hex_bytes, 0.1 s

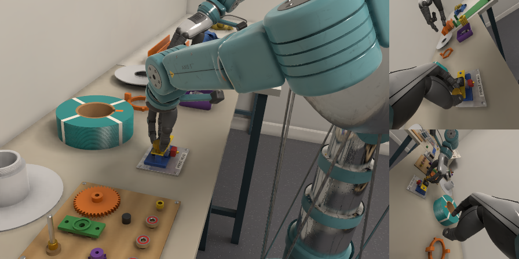R -18 288 925, -32 95 -2, -61 -23 -76, 23, tips 15 20 125, 16 73 126, 6 44 74. L -37 385 666, 0 100 0, 31 0 -95, 17, tips 15 -31 124, 21 -62 125, 3 -63 125. Base. Camera 450, 4 46 88, 100 -9 0

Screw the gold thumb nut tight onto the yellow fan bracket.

800800800800800800C288008008008008008008008008007FD8077FF7FC7FB9D7FAF800800800800800800800800800800800800
